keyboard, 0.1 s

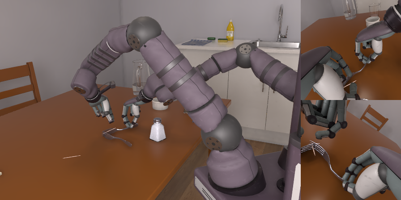R -103 519 1260, -14 99 -1, -79 -10 60, 0, tips 17 36 139, 24 48 141, 7 46 139, -9 37 58, -23 35 52. L -167 463 1168, 37 93 3, 12 -2 -99, 5, tips 16 -27 122, 16 -58 123, 7 -35 80, -9 -32 70, -22 -32 63. Camera 540, -1 30 95, 100 3 0

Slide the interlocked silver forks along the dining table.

R> d1 f4 s1 L> f4
